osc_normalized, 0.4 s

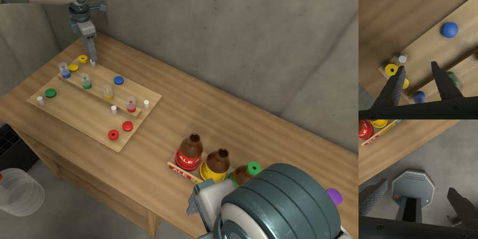R 442 -4 389, 0 0 -100, 0 -100 0, 128. L 349 831 118, 0 -1 -100, 21 -98 1, 56. Base. Camera 334 -5 848, 28 48 -83, 92 -37 10

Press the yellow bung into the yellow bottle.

[0.000, 0.000, 0.000, 0.000, 0.000, 0.000, -1.00, -0.175, 0.332, -0.204, 0.002, 0.001, -0.053, 0.13, 0.000, 0.000, 0.000]
